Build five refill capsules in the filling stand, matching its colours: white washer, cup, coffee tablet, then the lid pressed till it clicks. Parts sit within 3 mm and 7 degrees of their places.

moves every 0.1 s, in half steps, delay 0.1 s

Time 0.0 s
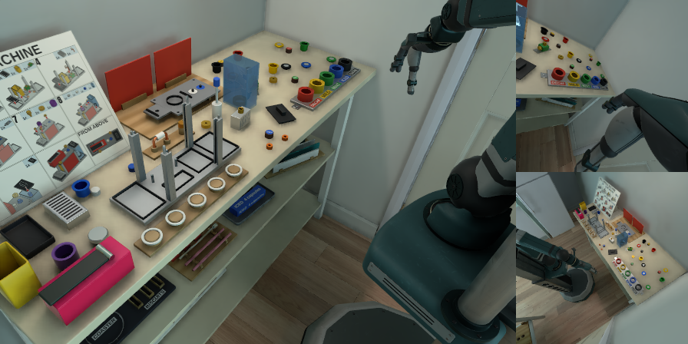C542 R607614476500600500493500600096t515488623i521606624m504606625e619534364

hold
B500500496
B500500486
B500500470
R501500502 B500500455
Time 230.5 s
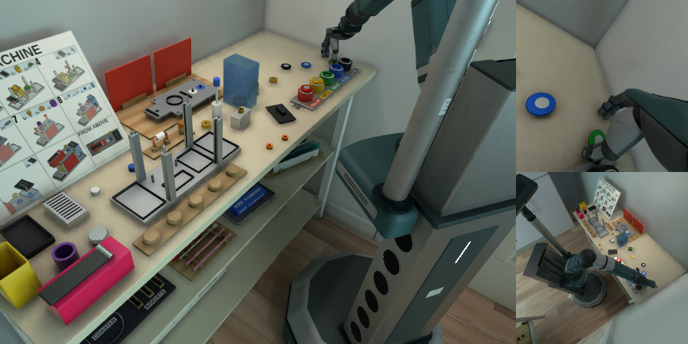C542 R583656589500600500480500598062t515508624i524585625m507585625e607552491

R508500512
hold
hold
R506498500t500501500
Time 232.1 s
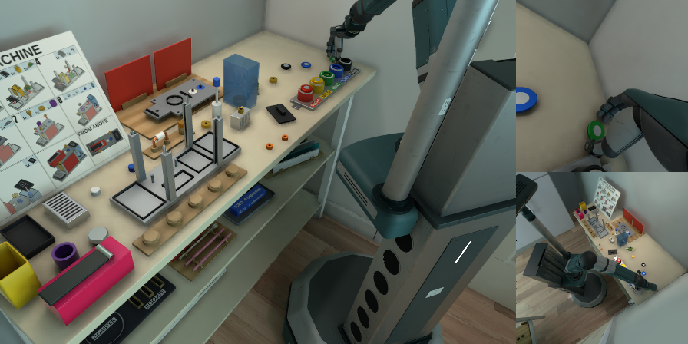C542 R588656593500600500483500598045t515517624i524577625m507577625e609553493

hold
Rt500505500i500495500m500495500
Rt500505500i500495500m500496500
Rt500505500
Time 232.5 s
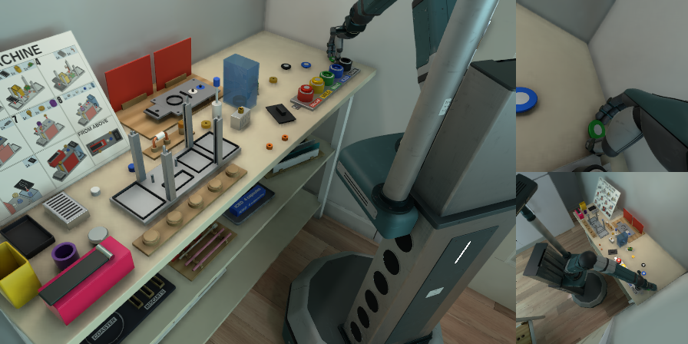C542 R588656592500600500483500599036t515520625i524572625m506571626e609553493

Rt500502500i500499500
Rt500507499i500498500m500496499
Rt501510498i499496499m500495498
Rt501511498i499495499m500495498
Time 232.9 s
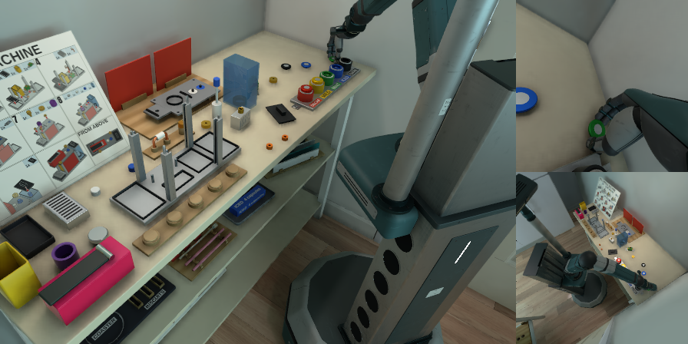C542 R588656593500600500483500599032t515523624i524569625m507569625e609553493

Rt500511498i499495499m500494498
Rt500510498
hold
Rt500509498i500496499m500495499
R500498500t500507498i500497499m500496499
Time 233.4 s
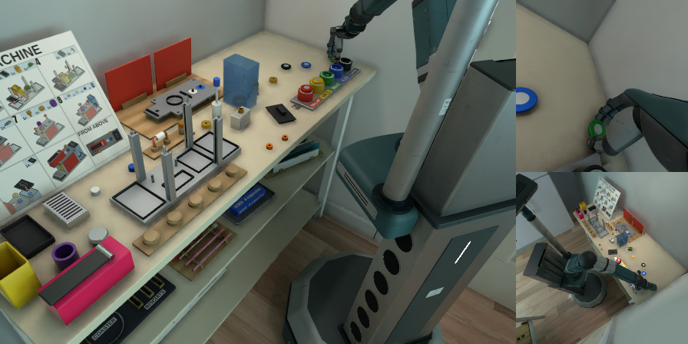C542 R588656592500600500483500599031t515523624i524568625m507569625e609553493

R500488500
R500472497t500506499i500498500
R497448487t500509499i499497500m499495499
R492432472500498500500t500510498i499496499m499494498
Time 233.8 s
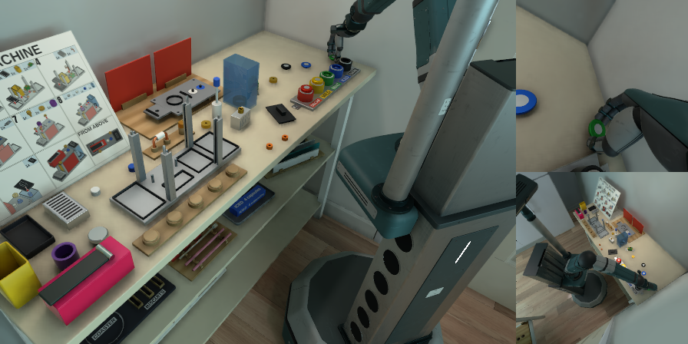C542 R588653592500600500483500599031t515523624i524569625m507569625e609552492

R484436448500494500500
R478456422500492500500t500508499m500495499
R473478404500492500500t500507499i500497500m500496499
R471492399500490500500
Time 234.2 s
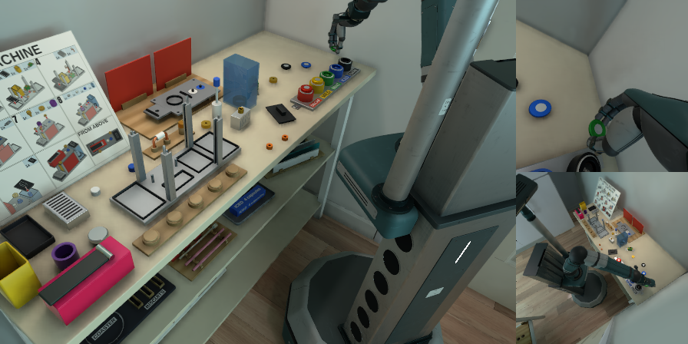C542 R585641582500600501480499598030t515523624i524568625m506569625e609544480

R469498397500488500500
R467502397497488500500t500506499i500498499m500497499
R468504398497488500500t500504499i500499499
R470508407497488500500m500498499
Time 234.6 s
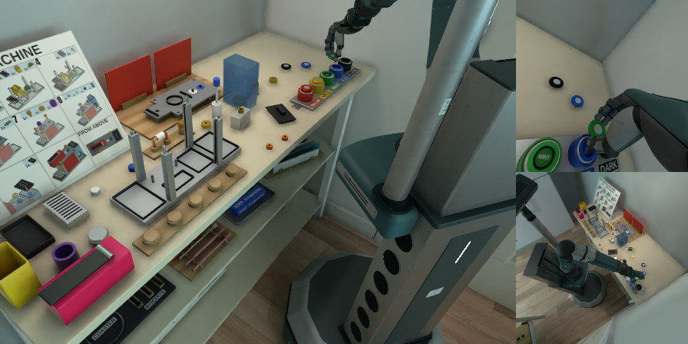C542 R578640559500600501471499596031t515523624i524568625m506569625e611536462

R476510429500490500500t500503499
R482512452500492500500t500506499i499498500m500497499
R490510477t500510498i499496499m500494498
Rt500511498
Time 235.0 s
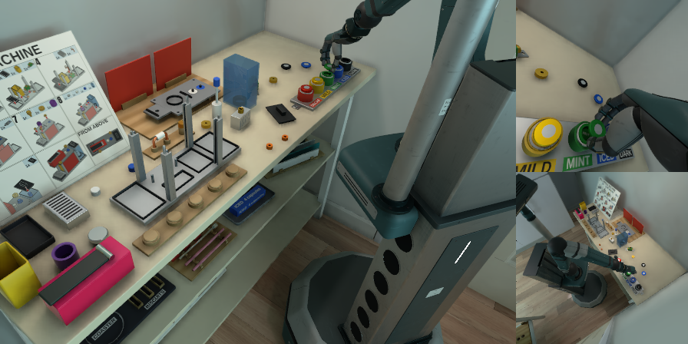C542 R574642546500600502465498594032t515522624i524569625m506569625e612534456

Ri500495499
hold
hold
R498506501t501511498
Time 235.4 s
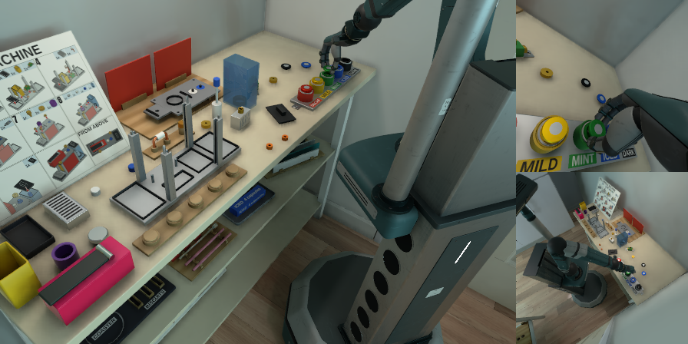C542 R574643545500600501465499593030t515523624i524568625m506568625e612534456

R498512501
R498514501
R500512500t501509499i499497500
R500510500m500495499
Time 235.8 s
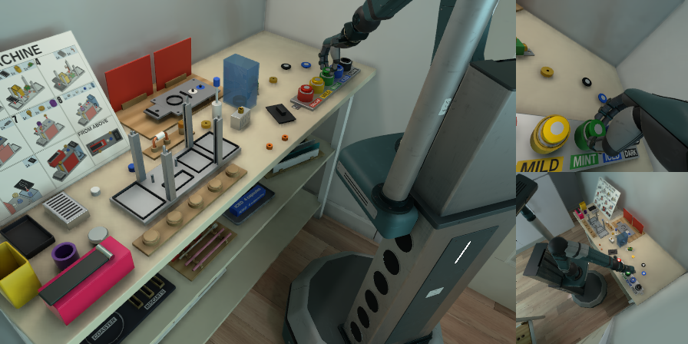C542 R573645546500600501465499593030t515523624i524568625m506569625e611535457

R501508502t500506499i499498499m500497499
Rt500502500i500499500m500499500
Rt500499500i500501500m500501500
Rt500497500i501503500m500503500
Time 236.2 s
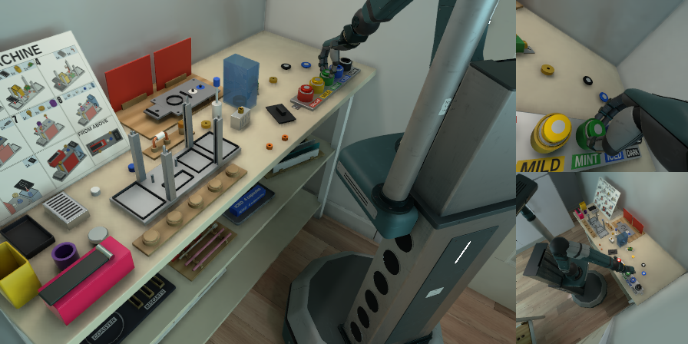C542 R574646546500600501465499594031t515523625i524569625m506569625e611535458

Rt500496500i500504500m500504500
hold
Rt500499500i500502500
Ri500502500m500502500
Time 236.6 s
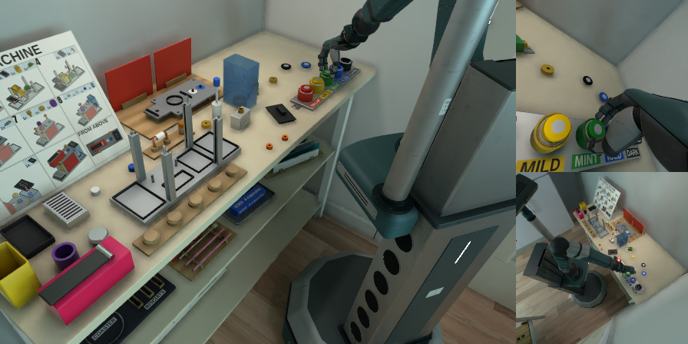C542 R574646546500600501465499594040t515519625i524574625m506574625e611535458

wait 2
R498498501t500495500i500505500m500505500
R497488505i500506500m500505500
R493476514
R484470537
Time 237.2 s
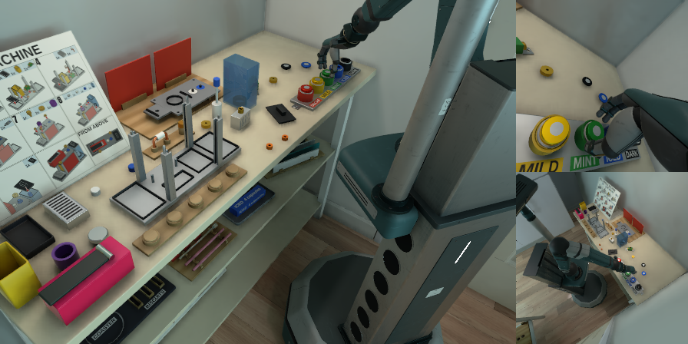C542 R573645547500600501465499593048t515515625i524579625m506578626e611535458

R473474563m500501500
R461488586
R456502596500498500500
R459522593
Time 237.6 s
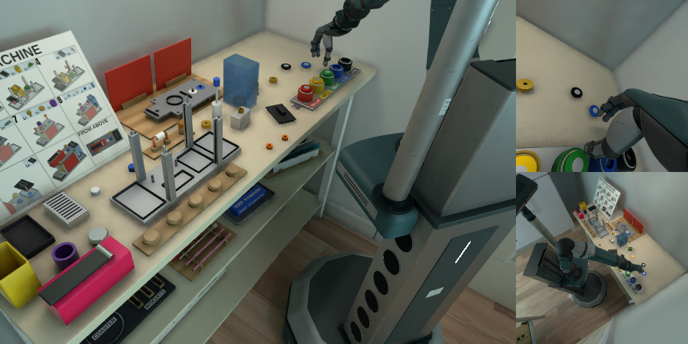C542 R567641560500600500464499593051t515514625i524580625m506580626e608537465

R464540581
R473542560
R483532538504500502500
R493518519
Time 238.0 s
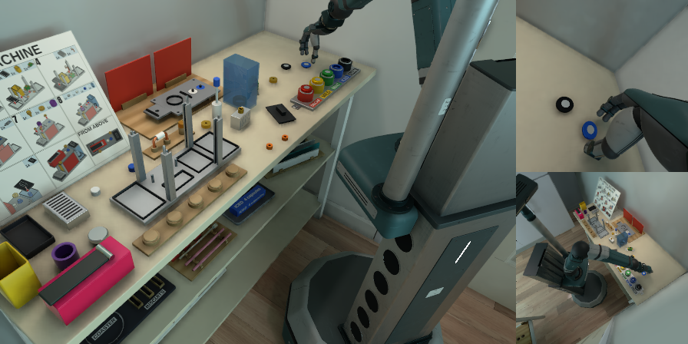C542 R560648576500600501464499593051t515514625i524580625m506580626e601546482

hold
hold
R502500499500500500500
hold
R502510499
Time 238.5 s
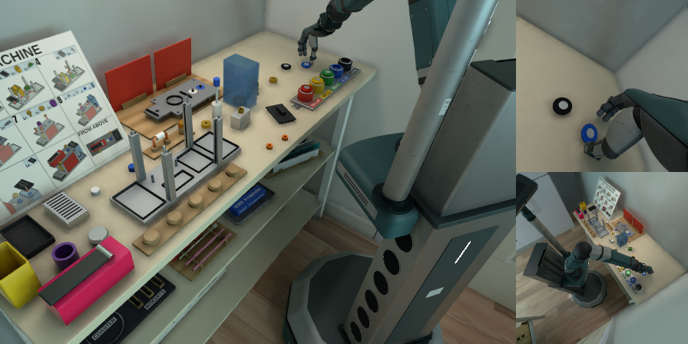C542 R560649577499600502464498593051t515514625i524580625m506580626e601547483

R502522499
R500530500
R500526500t500501500i500499500m500499500
R499518498t500505500i499497500m500497500
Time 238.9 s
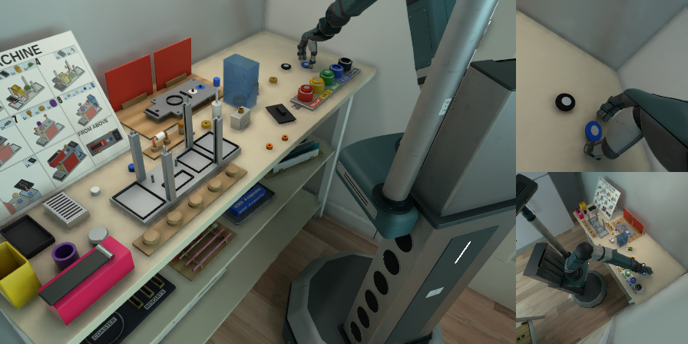C542 R560654577499600502464498593051t515514625i524580625m506580626e600549485

R500512500t500501500i500499500m500499500
Rt500505499i500498499m500498499
Rt500499500i500499500m501500500
R500502500
Rt500504500i500496500m500496500
Ri500495500m500495500
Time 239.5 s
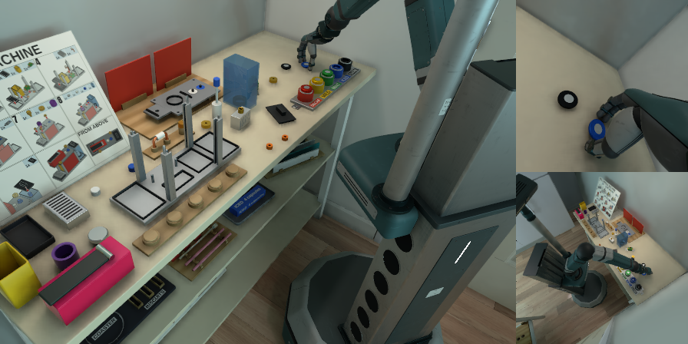C542 R560656577499600502464498593046t515517624i524577625m507578625e599549486

Rt500505500i500495500m500495500
Ri500496500m500495500
Rt500505500i500496500m500496500
Rt500505500
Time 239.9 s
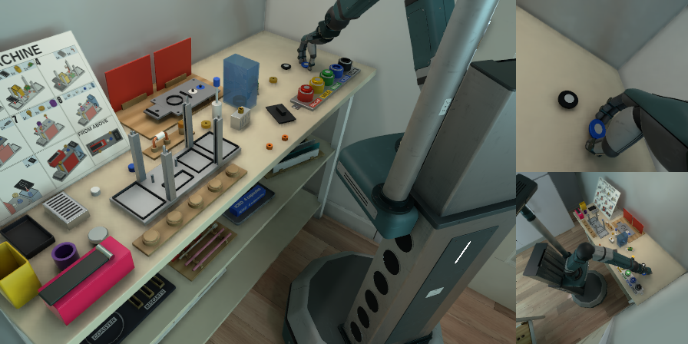C542 R560656577499600501464499593038t515519625i524572625m507572625e599549486

Rt500503500i500499500
Rt500507499i500498500m500497499
Rt501511497i499496499m500495498
Rt501512497i499495499
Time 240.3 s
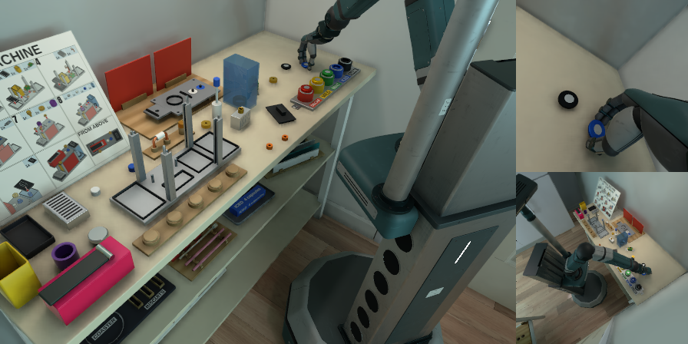C542 R560656577499600501464499593033t515521625i524569625m507569625e599549486

Rt501511498i499495499m499494499
hold
hold
R504488499t500510498i500495499
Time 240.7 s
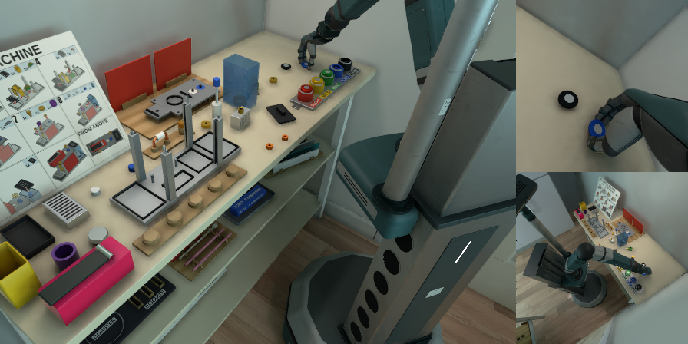C542 R560656577499600501464498593030t515523624i523568625m506569625e599549486

R509474495
R521452485500504500500t500508498i500496499m500496498
R536438474500506500500t500507499
R554438462500508500500t500506499i499497499
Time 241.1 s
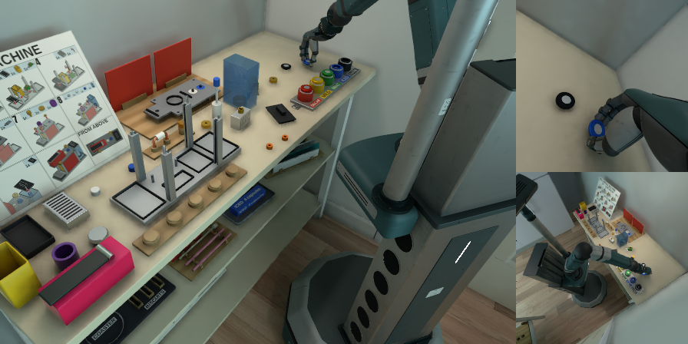C542 R563649575499600502465498594030t515523624i524568625m506568625e603544479

R569452451500510500500t500507499
R578476446499512498500t500510498i499497499
R576496448499512498500i500496499m500496499
R560510459499510498500t500511498
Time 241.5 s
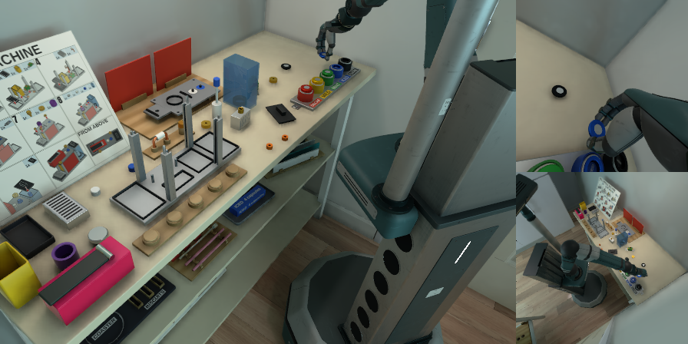C542 R577641565499600502472498596031t515523624i523568625m506568625e610538467

R540512473m500495499
R521508487
R509504498
hold
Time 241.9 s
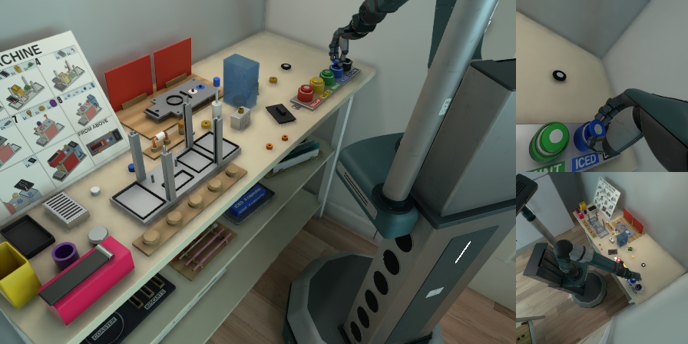C542 R583643559500600502475498597030t515523624i524568625m506569625e612536464

Rt501509498
hold
R501506502500502500500t500508499
R501512502
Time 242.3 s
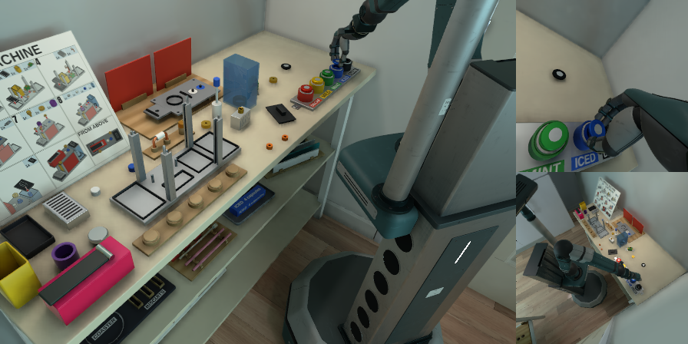C542 R584643560500600502475498597030t515523624i524568625m506568625e611537465

R501514502
R500514500i499497500m501496499
R500510500
R500508500500500500500t500506499i500498500m500497499
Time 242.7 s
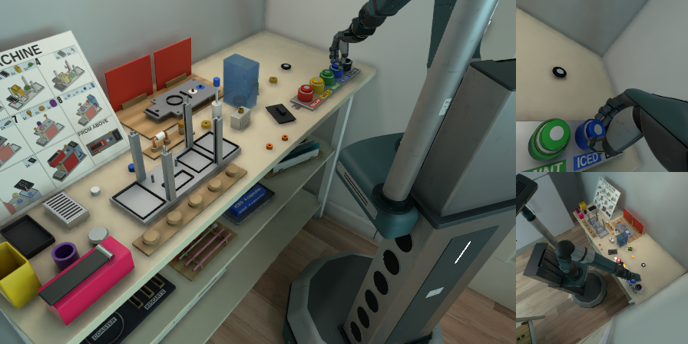C542 R584646560500600502476498597031t515523624i524568625m506568625e611537466

Rt500502500i500499500m499499500
Rt500499500i500501500m499501500
Rt500497500i500503500m500503500
Rt500496500i500504500m500504500
hold
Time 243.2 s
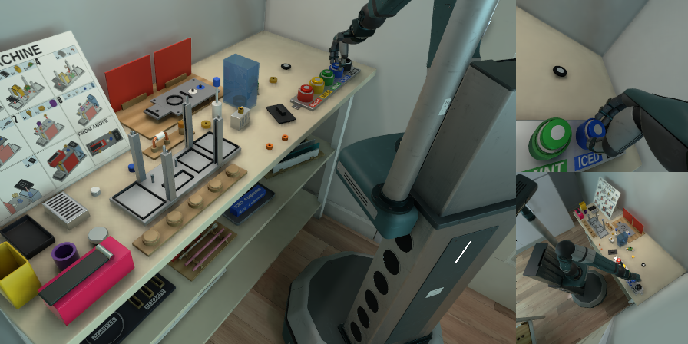C542 R584646560500600502476498597036t514520625i524571625m506571625e611537467

hold
Rm500503500
Rt501500500i500501500m500502500
Ri500502500
R500498500t500496500i500506500m500505500
R496488501t500496500i500506500
R485476505500496500500i500505500
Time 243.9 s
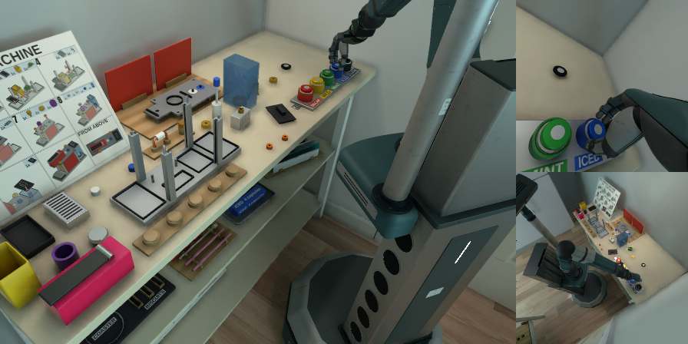C542 R584646560500600502476498597043t515517625i524575625m506575626e611537467

R461470510500492500500
R435474516500488500500m500501500
R412484523500484500500
R399494526500482500500
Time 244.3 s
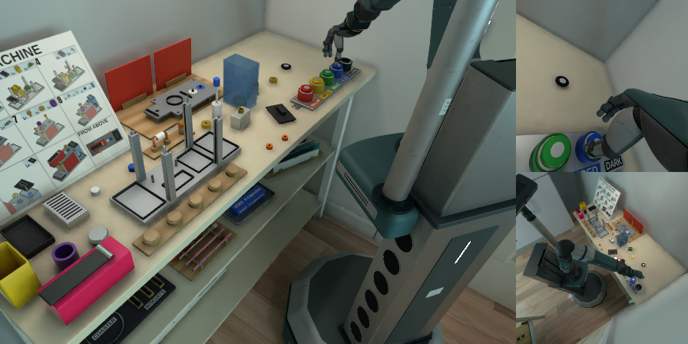C542 R577641562500600501471498596050t515514625i524579625m506579626e610537466

R393502526500482500500
R392508525501482502500
R400524522501484502500
R412540520501488502500
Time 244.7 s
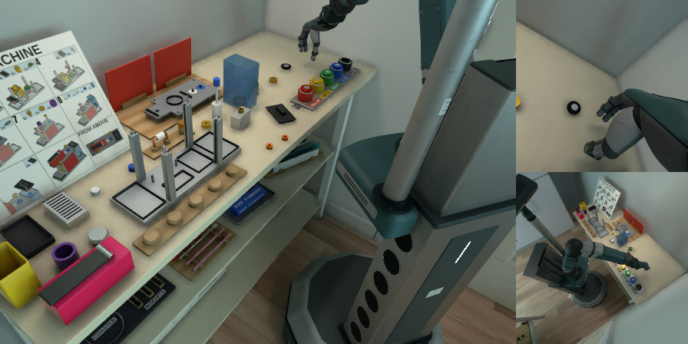C542 R556641568500600501459499591051t515514625i524579625m506580626e602542474

R435542514501492502500
R457532508501494502500
R479516503
hold
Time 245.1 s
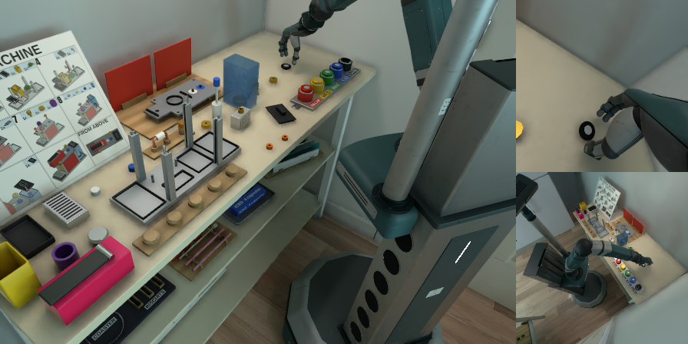C542 R542649571499600501452498588051t515514625i524579625m506580626e594549482

hold
hold
R500510500
R500522500
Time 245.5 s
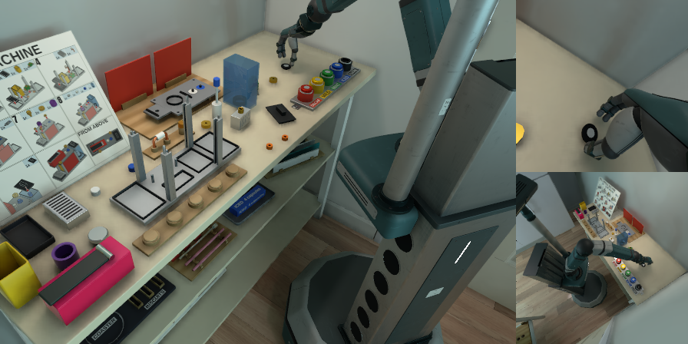C542 R541650571499600502452498588051t515514625i524579625m506580626e594549483

R500530500
R502526499t500501500i500499500m500499500
R502518499t500505499i500497499m500497499
R500512500t500501500i500499500m500499500
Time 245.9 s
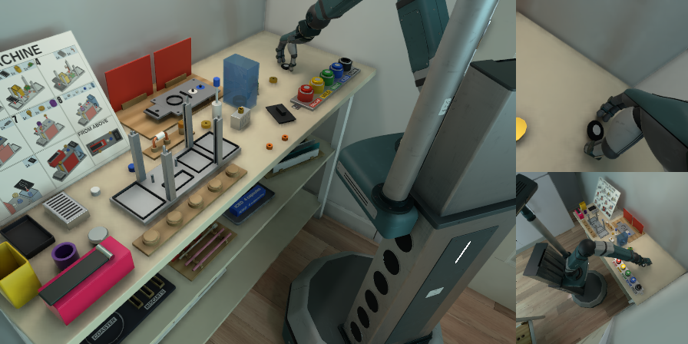C542 R541655571499600502452498588050t515514625i524579625m506579626e593550484

Rt500505500i500498500m500498500
Rt500499500i500500501m501500500
hold
R501502502t500505500i500495500m500495500
Rt500505500i500494500
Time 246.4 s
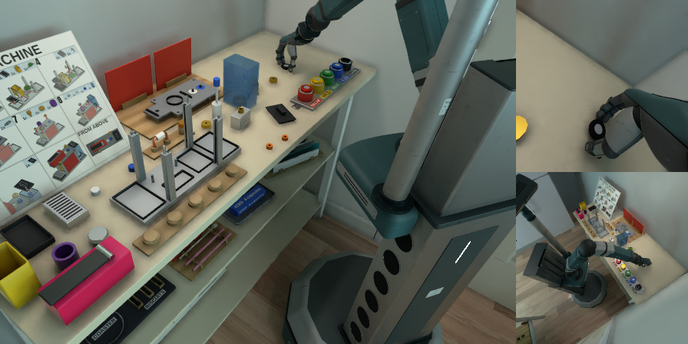C542 R541656571499600502452498588046t515517624i524577626m507578625e593551485

Ri500494499
Rt500505500i500495500m500495500
hold
R500502500500500500500t500505500
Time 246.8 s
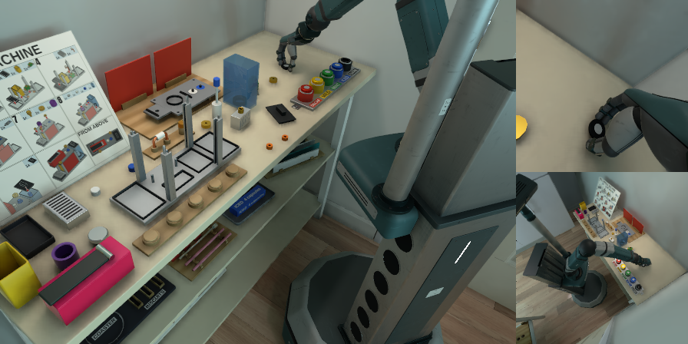C542 R541656571499600502452498588034t515521625i524570626m506570625e593551485

Rt500504499i500498499
Rt501508499i499496499m500497499
Rt501511498i499495499m500495498
hold
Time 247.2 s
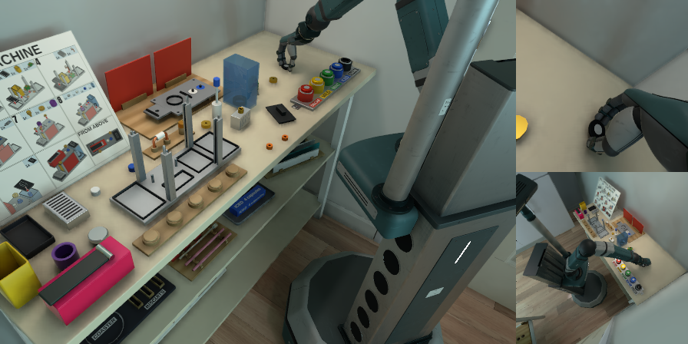C542 R541656571499600501452499588031t515522624i524568625m506569625e593551485

Rt501511498i500495499m500495499
hold
Rt501510498
Rt501509498i499496499m500496499
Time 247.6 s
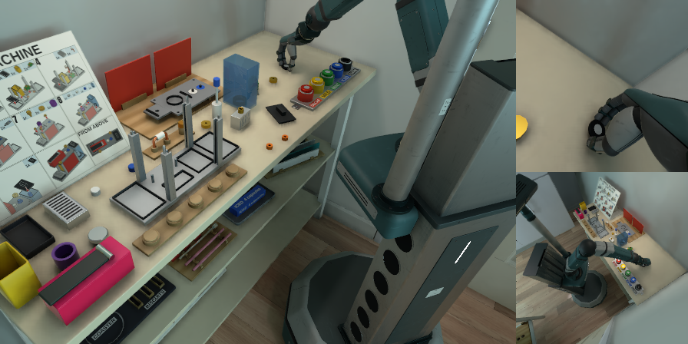C542 R541656571499600501452498588031t515523624i524568625m506569625e593551485

Rt501507499i499497500m500497499
R503494500t501506499m500498499
R506482500t500505499i500498499
R518462503500504500500t500504499i500498499
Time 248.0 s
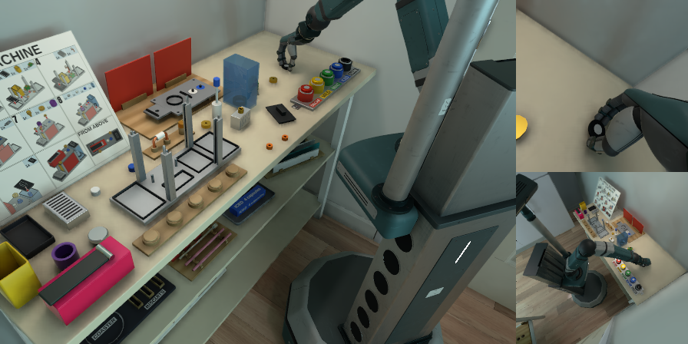C542 R542655571499600501452498588031t515523624i524568626m506569625e593551485

R537442503500506500500m500498500
R558436503500510500500t500506499m500497499
R578444504500514500500t501510498i499495499m500495498
R595462506500518500500t501511498
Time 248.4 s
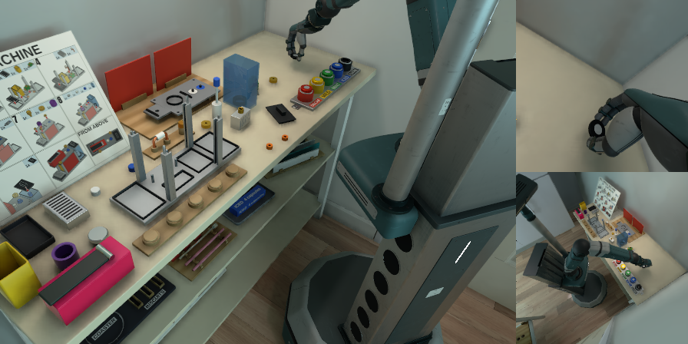C542 R550644572499600502457498590031t515522624i524568625m507569625e598546480

R606482507500518500500
R612496507499520498500
R613500508499520498500
R610502508500522500500
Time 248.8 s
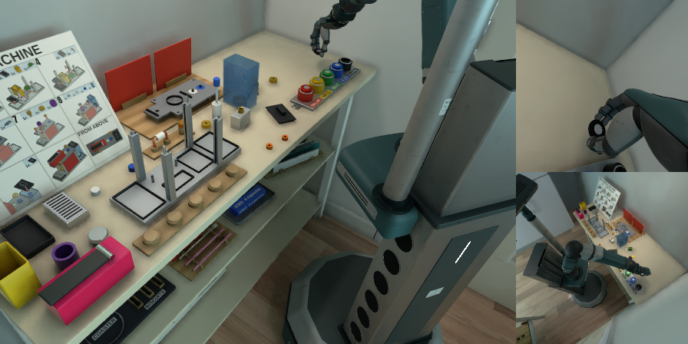C542 R571640572499600501470498595030t515523624i524568625m507569625e606541475

R607504508500520500500
R592510505500518500500
R568512505500512500500
R539510503500506500500
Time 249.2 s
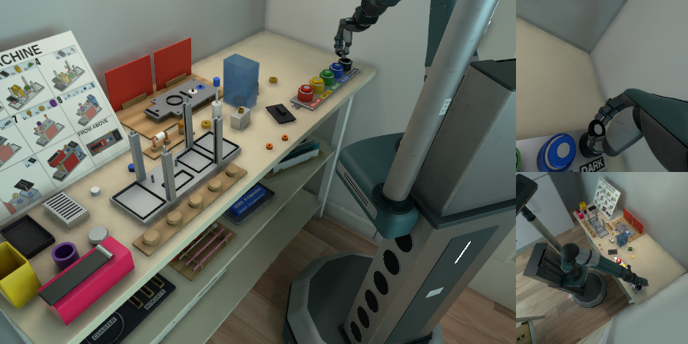C542 R590642573499600502483498599030t515523624i524568625m507569625e612540473

R520506501
R508502501499500498500
R503500500
R500500500500500500500
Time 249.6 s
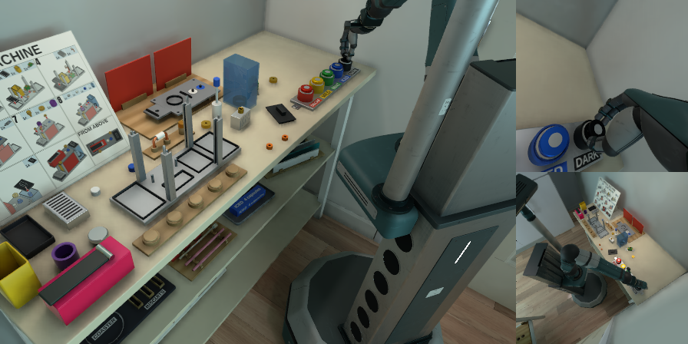C542 R594643574500600501485499599030t515523624i524568625m507569625e613540473

R501502502
R501508504
R501514504
R500516503
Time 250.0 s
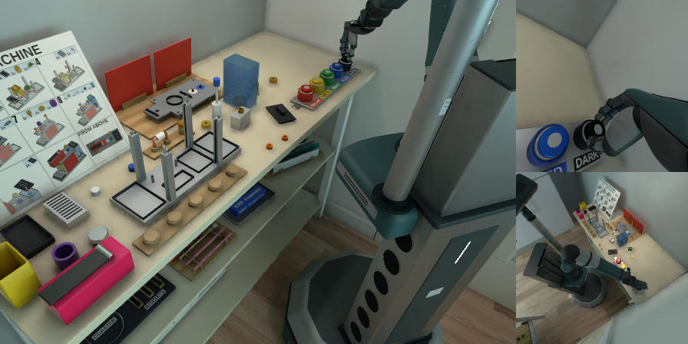C542 R594644574500600501485499599030t515523624i524568625m507569625e613541475

R500512500
R500508500
Rt500505499i500498499m500498499
R500502500t500501500i500500501m500499500
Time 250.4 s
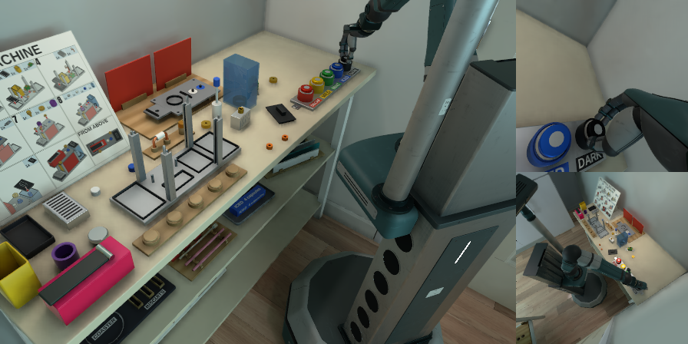C542 R594646574500600501485499599031t515523624i524568625m507569625e613541476

Rt500498500i500502500m500502500
Rt500496500i500504500m500504500
Rm500504500
Ri500503500
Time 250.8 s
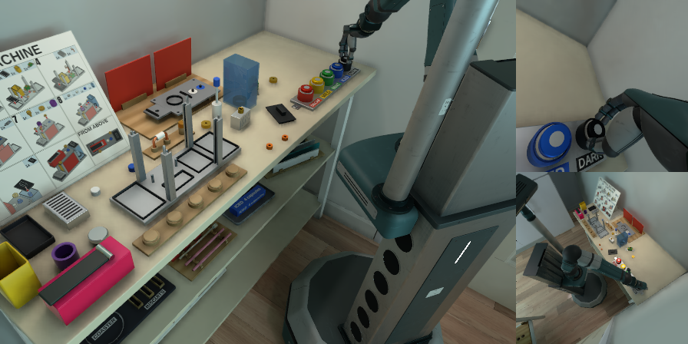C542 R594646574500600501485499599038t515519624i524572625m507573625e612541476

Ri500503500m500502500
Rm500502500
R497494497t500497500i500505500m500504500
R496482493
R486472478500496500500t500505500i500495500m500496500
R469470455500492500500t500506500i500495500m500496500
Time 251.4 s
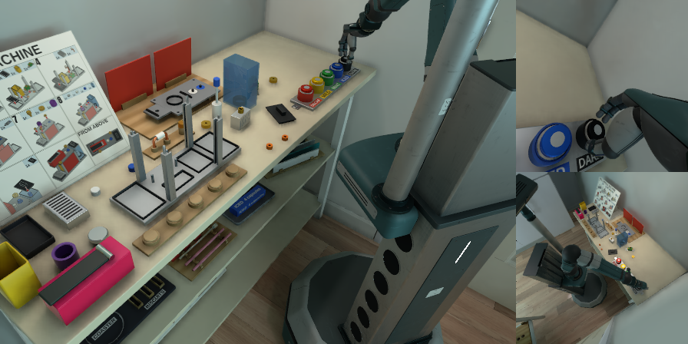C542 R594645574500600501485499599045t515517624i524577625m507576625e613540474

R453478433500488500500m500496500
R442488418500484500500t500504500i500495500m500496500
R437496412499480498500t500504500m500496500
R433500410497480500500i500495500m500496500
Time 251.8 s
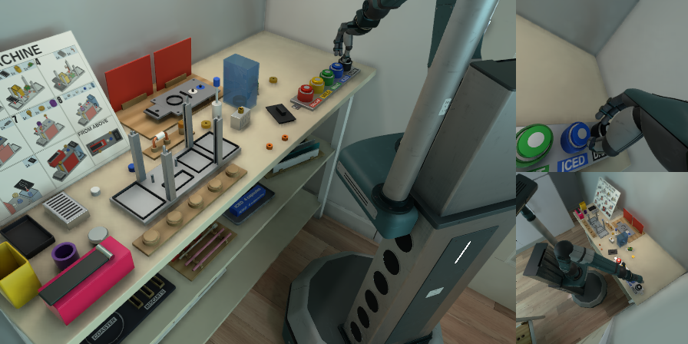C542 R585640561500600502477498597034t515523624i524571625m507572625e612536464

R432502408497480500500t500504500i500495500m500496500
R430502407497478500500t500504500i500495500m500496500
R432500406497476500500t500504500i500495500m500496500
R430500407497474500500t500504500i500495500m500496500
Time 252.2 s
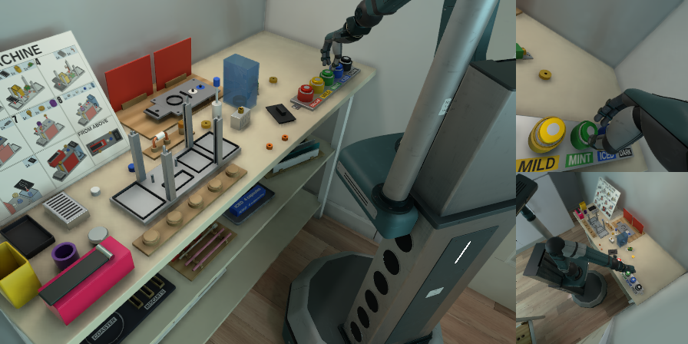C542 R571641541500600501461499592022t515528624i524564625m507566625e613533450

R432500408498474501500t500504500i500495500m500496500
R433502410498474501500t500504500i500495500m500496500
R442504423498478501500t500504500i500495500m500496500
R456506443498482501500t500504500i500495500m500496500
